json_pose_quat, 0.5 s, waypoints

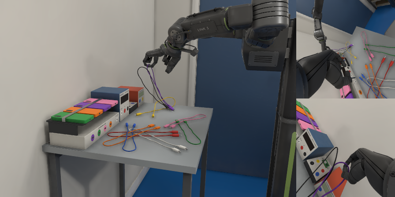R 603 -74 1053, 37 -2 -93, 86 38 34, 0, tips 13 35 91, 16 42 92, 5 38 54, -8 36 48, -18 35 44. L 410 301 1086, 42 0 -91, 0 100 0, 6, tips 15 -26 91, 15 -52 92, 5 -37 62, -8 -34 55, -18 -33 50. Base. Camera 175 1391 1255, 27 -93 -24, -96 -28 1
{"right": {"position": [0.603, -0.074, 1.053], "rotation": [0.164, 0.546, 0.816, 0.097], "gripper": 0.000, "thumb": [0.013, 0.035, 0.091], "index": [0.016, 0.042, 0.092], "middle": [0.005, 0.038, 0.054], "ring": [-0.008, 0.036, 0.048], "little": [-0.018, 0.035, 0.044]}, "left": {"position": [0.410, 0.301, 1.086], "rotation": [0.215, 0.000, 0.977, -0.001], "gripper": 0.006, "thumb": [0.015, -0.026, 0.091], "index": [0.015, -0.052, 0.092], "middle": [0.005, -0.037, 0.062], "ring": [-0.008, -0.034, 0.055], "little": [-0.018, -0.033, 0.050]}, "base": [0.000, 0.000, 0.000]}

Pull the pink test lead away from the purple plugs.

{"right": {"position": [0.493, -0.078, 1.130], "rotation": [0.076, 0.336, 0.924, 0.167], "thumb": [0.015, 0.041, 0.088], "index": [0.018, 0.036, 0.088], "ring": [-0.009, 0.035, 0.048], "little": [-0.018, 0.034, 0.044]}, "left": {"rotation": [0.215, 0.000, 0.977, 0.000], "index": [0.014, -0.053, 0.091], "middle": [0.005, -0.036, 0.062], "ring": [-0.008, -0.034, 0.056], "little": [-0.017, -0.033, 0.050]}}
